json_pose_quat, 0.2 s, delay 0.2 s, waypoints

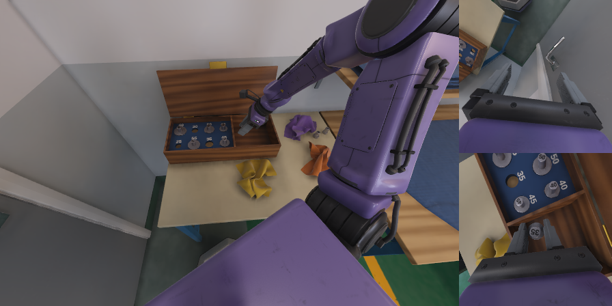R 487 -333 135, 32 38 -87, 76 -65 0, 34. L 471 351 491, 0 0 -100, 0 100 0, 94. Base. Head -31 54. Camera 113 -38 615, 50 -30 -81, -52 -85 0
{"right": {"position": [0.487, -0.333, 0.135], "rotation": [0.109, -0.877, -0.406, -0.232], "gripper": 0.034}, "left": {"position": [0.471, 0.351, 0.491], "rotation": [0.000, 0.000, 1.000, 0.000], "gripper": 0.094}, "base": [0.000, 0.000, 0.000], "head": [-0.548, 0.948]}

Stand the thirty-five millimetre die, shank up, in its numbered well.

{"right": {"position": [0.501, -0.298, 0.135], "rotation": [0.106, -0.881, -0.398, -0.233], "gripper": 0.000}}
